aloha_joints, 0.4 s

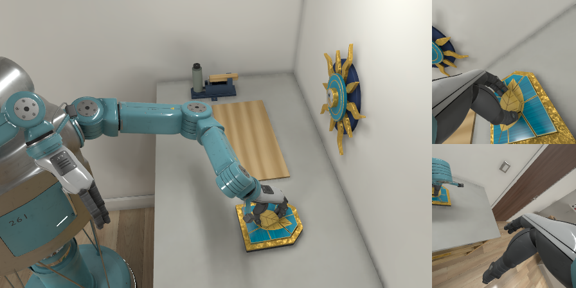R joints 147 3 -83 94 -81 97 -88, 404 66 319, 0 0 -100, 100 0 0, 96, tips 15 -12 123, 21 106 124, 4 106 125. L joints 82 58 -65 89 42 -101 92, 580 465 40, 0 0 -100, -35 -94 0, 49, tips 16 -15 125, 24 -80 126, 6 -79 125. Torso joints 211. Camera 947 -83 966, -52 49 -70, 71 71 -2
[1.430, 1.006, -1.134, 1.560, 0.729, -1.758, 1.608, 0.51, 0.016, -0.015, 0.125, 0.024, -0.080, 0.126, 0.006, -0.079, 0.125, 2.571, 0.047, -1.449, 1.643, -1.422, 1.687, -1.528, 1.00, 0.015, -0.012, 0.123, 0.021, 0.106, 0.124, 0.004, 0.106, 0.125, 0.211]

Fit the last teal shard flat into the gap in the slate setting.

[1.434, 1.006, -1.132, 1.560, 0.730, -1.763, 1.604, 0.56, 0.016, -0.012, 0.125, 0.024, -0.083, 0.126, 0.006, -0.081, 0.125, 2.571, 0.047, -1.449, 1.643, -1.422, 1.687, -1.528, 1.00, 0.015, -0.012, 0.123, 0.021, 0.106, 0.124, 0.004, 0.106, 0.125, 0.211]
